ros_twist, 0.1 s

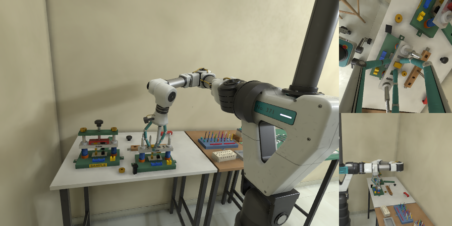R 276 -428 110, 9 -19 -98, -7 -98 18, 32, tips 0 -22 199, 19 11 199, -20 11 199. Base. Camera 445 305 515, -30 -91 -28, -96 28 10

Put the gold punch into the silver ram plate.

twist: {linear: {x: 0.000, y: 0.000, z: 0.000}, angular: {x: 0.00, y: 0.00, z: 0.00}}
gripper: {position: 0.028}
thumb: {thumb_x: 0.000, thumb_y: 0.000, thumb_z: 0.000}
index: {index_x: 0.000, index_y: 0.000, index_z: 0.000}
middle: {middle_x: 0.000, middle_y: 0.000, middle_z: 0.000}
cmd_vel: {linear: {x: 0.000, y: 0.000}, angular: {z: 0.00}}
